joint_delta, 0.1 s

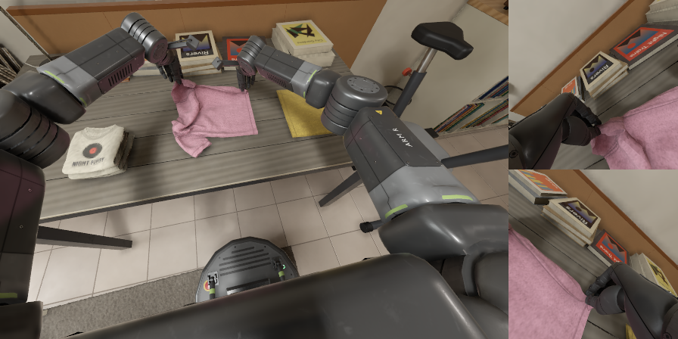R joints 91 13 -86 47 53 -52 45, 766 -110 792, 10 0 -100, 100 0 10, 0, tips 16 40 125, 21 52 126, 4 47 124, -12 47 122, -28 49 110. L joints 97 17 -88 54 56 -57 47, 761 118 854, 12 1 -99, -99 -1 -12, 0, tips 14 -40 125, 22 -52 126, 2 -49 125, -12 -47 122, -28 -49 110. Torso joints 179. Base. Head -12 52. Camera 150 -16 1247, 45 -13 -88, -20 -98 4

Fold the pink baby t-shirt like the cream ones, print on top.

R489513492526466517537500t505538479i498475488m501493496r500501500l500500500 L493551465613439509601500t506463480i496524489m503509495r500500500l500500500 T501 B500500500
